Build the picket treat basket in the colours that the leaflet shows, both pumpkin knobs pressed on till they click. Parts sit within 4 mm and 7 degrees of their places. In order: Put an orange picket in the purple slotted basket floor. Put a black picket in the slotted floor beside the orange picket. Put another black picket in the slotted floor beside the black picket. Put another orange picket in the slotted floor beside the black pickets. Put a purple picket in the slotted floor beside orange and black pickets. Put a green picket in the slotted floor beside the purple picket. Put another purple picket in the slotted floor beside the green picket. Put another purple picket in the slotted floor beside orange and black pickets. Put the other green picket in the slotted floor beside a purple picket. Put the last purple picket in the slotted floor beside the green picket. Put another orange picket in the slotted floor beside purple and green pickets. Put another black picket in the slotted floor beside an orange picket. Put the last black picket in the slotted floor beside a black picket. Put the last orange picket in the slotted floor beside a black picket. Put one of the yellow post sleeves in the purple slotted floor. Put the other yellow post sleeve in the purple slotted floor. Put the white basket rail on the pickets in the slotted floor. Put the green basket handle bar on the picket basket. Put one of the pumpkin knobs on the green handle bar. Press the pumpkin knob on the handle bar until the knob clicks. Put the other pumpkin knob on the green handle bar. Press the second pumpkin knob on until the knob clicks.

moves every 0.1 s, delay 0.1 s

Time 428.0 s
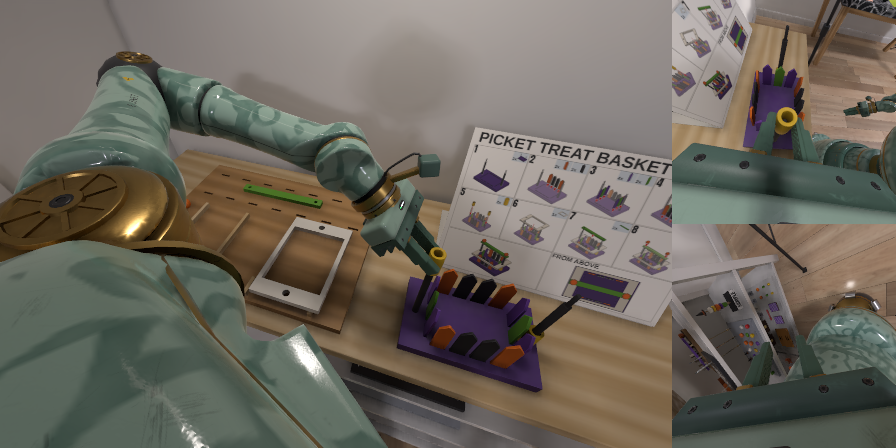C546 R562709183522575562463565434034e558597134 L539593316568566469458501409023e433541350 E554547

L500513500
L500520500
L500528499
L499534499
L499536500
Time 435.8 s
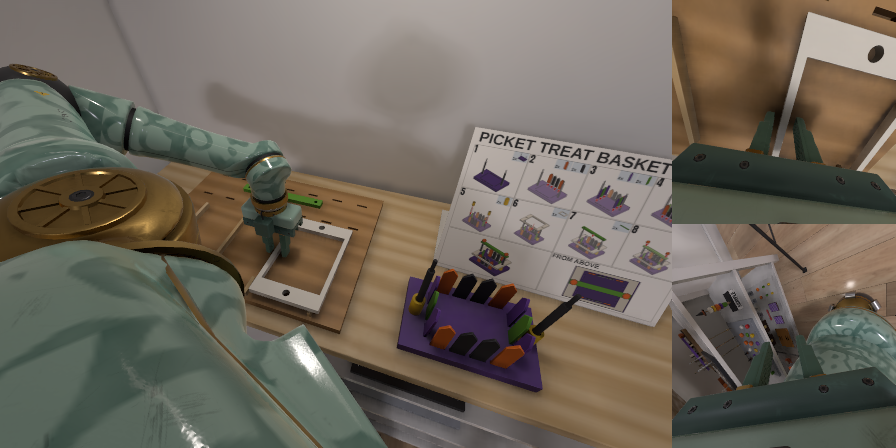C546 R562709183522575562463565434034e558597134 L468630351498600492595499468028e409539334 E554547

hold
hold
hold
L500493500
L500481500
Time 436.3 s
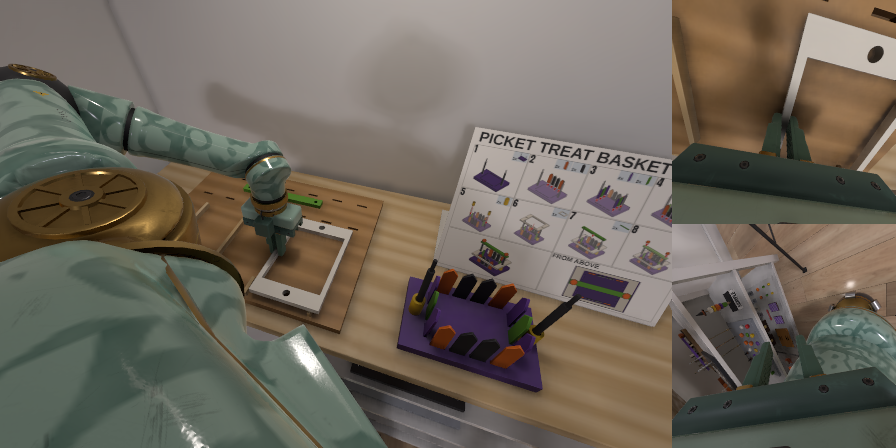C546 R562709183522575562463565434034e558597134 L468629351498600493595499468009e409539333 E554547

R500496506501500501500 L500467500501500499500
R499490517503500503500 L500455499502500499500
R499482530505499505500 L503449499503501499500e488496486
R499476540506499507500 L508446499503503500500e495499493
R500471545507498508500 L517448498502508500500
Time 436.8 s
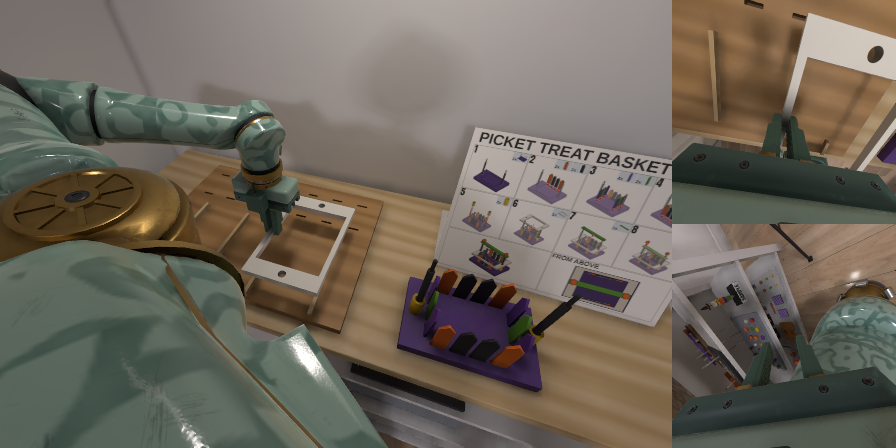C546 R562703194517573567459567437034e562595133 L469606351500600498594500466009e403537327 E554547

R501468546508497507500 L527453496500513500500
R502465545508496506500 L536461495499516500500
R503463544507495505500 L540470494498518500500
R504460541507494504500e518490502 L542477493498520500500
R504459540507493502500 L542482492498520499500
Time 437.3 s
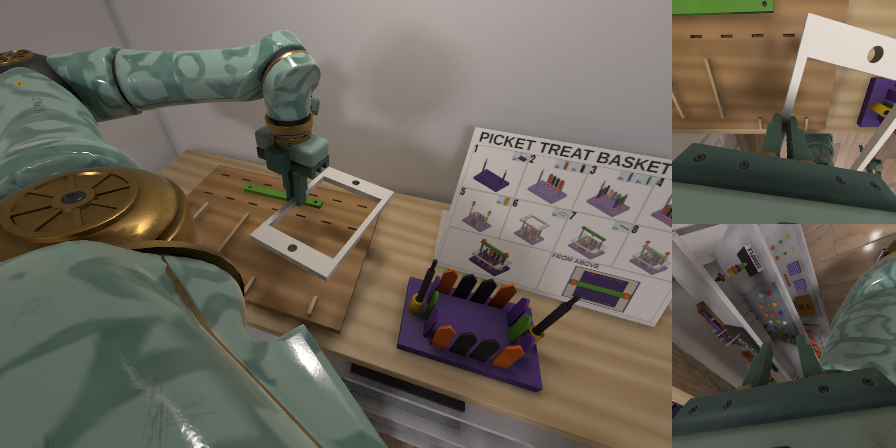C546 R562684217504565576457570443034e570591133 L486587348498600497580500440009e416537340 E554547

R505457538508492501500 L543486491499520499500
R505456537508492500500 L543488490499519499500
R505455535507491499500 L544491490499519499500
R504454534508490499500 L544494489500519499500
R504452533508489498500 L544497488500520499500e546498515
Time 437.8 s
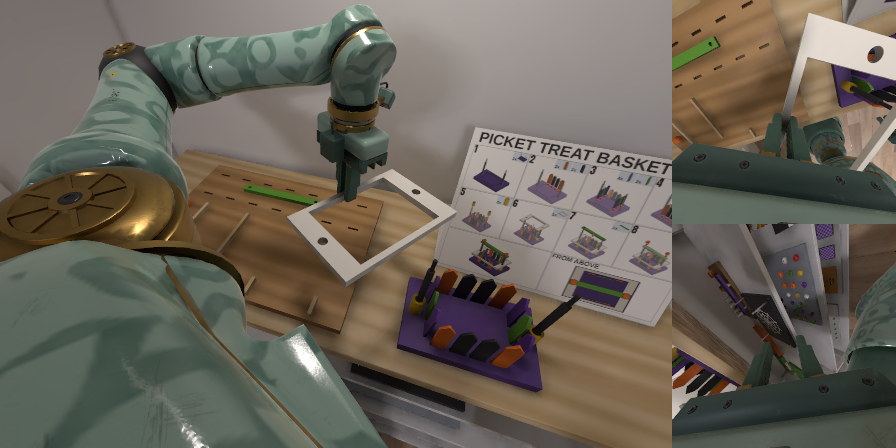C546 R565662236491555583466577446034e578585135 L509582343497600496554498416009e440539352 E554547

R504451532509489497500 L545499486500520499500
R505451531510489495500 L546500487500519498500
R505451531511488495500 L545501486500519498500
R507452531512488494500 L544500486500519498500
R508454531514488494500 L545500486501520498500
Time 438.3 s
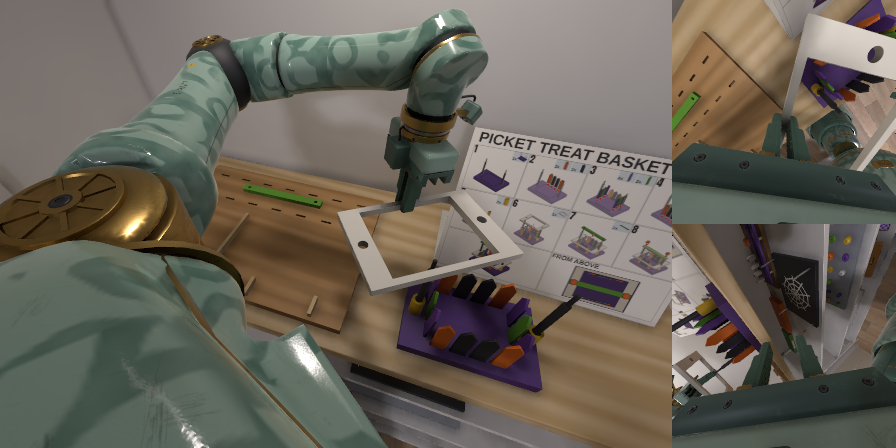C546 R568636252477541589483588455034e585582138 L533582336498600498521498402009e465537356 E554547

R512458531515490494500 L545501486501520498500
R516460531517492495500 L545501486500519499500
R521463531518495495500 L545501487500519499500
R524467531518497496500 L545500487500519498500
R525472529516500497500 L541501488500517498500
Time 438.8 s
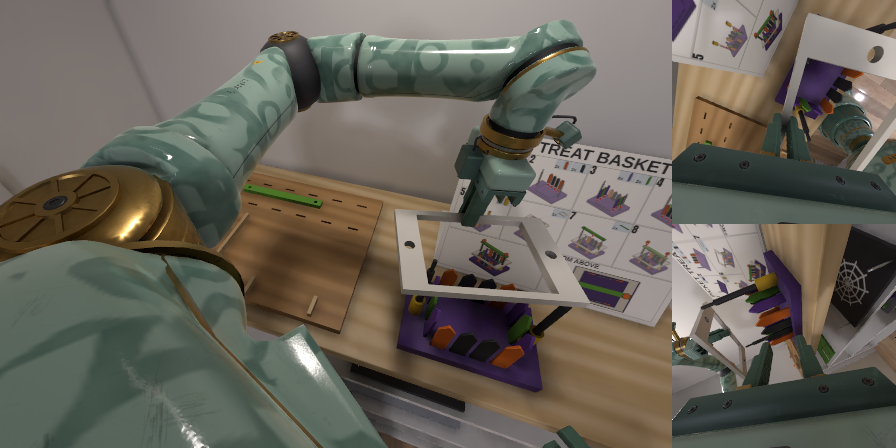C546 R577616268468516593497598482034e581593147 L557582329498600499486499401009e489535351 E554547

R522477524514501497500 L534504490500514498500
R517484518510502498500 L523507493500510499500
R512489512507502499500 L513509496500506499500
R508493507504501499500 L505509498500503499500
R504496504503501499500 L501506500
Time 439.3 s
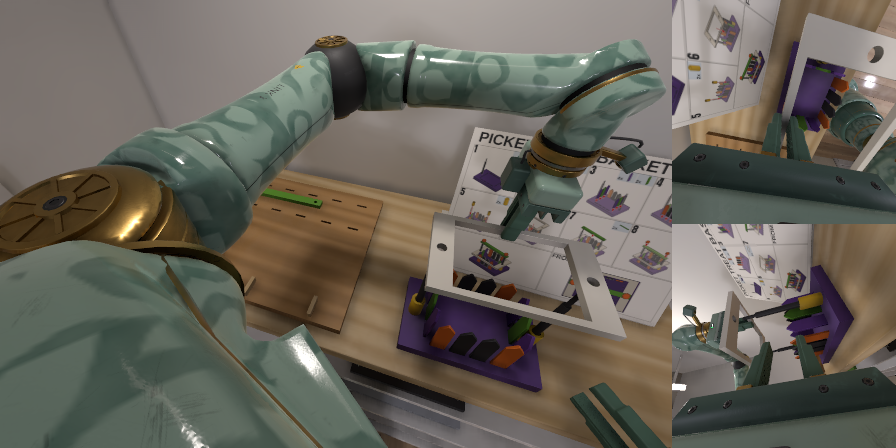C546 R586608277470501595500600499034e578599156 L568586325500600500469500405009e499536347 E554547

R502498502 L500503500
hold
hold
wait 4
L498505499
L496512498500501500500
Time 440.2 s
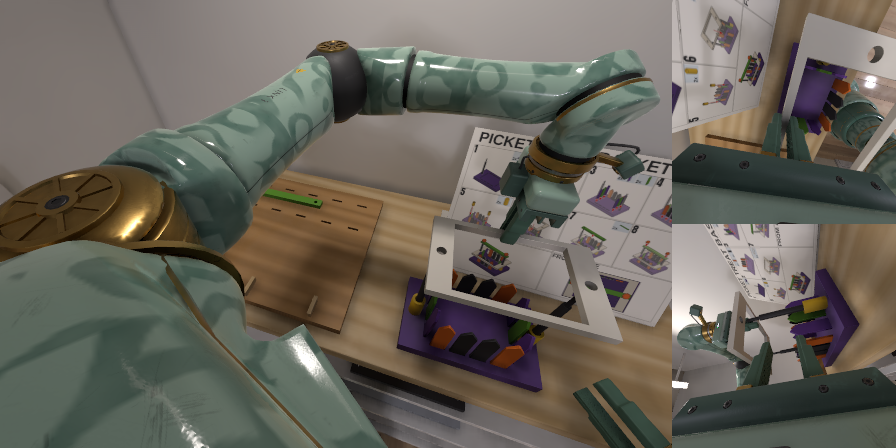C546 R586608277471500596500600500034e578599157 L568587325500600500469500405009e499537347 E554547

L496517498
L498518499
L500515499
L500512499
L500510499
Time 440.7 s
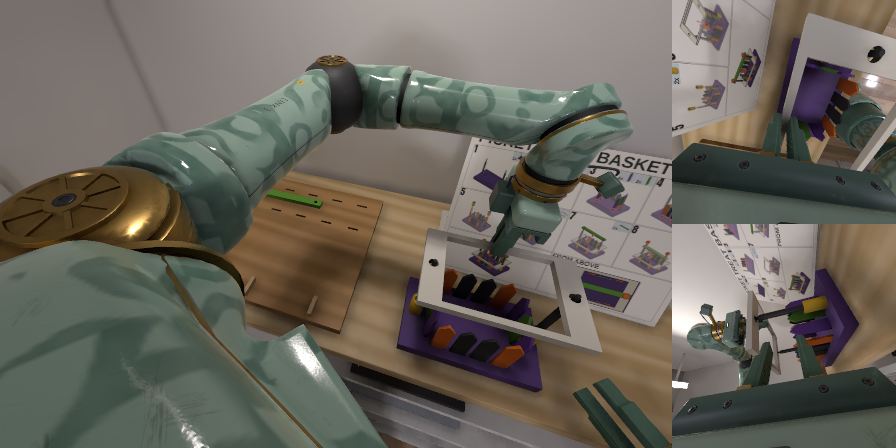C546 R586608277471500596500600500034e578599156 L567595325500600500469500405009e498542347 E554547

L499511500
L499516500
R499499502 L499522500
R494498511 L500524499
R489498520 L500521499
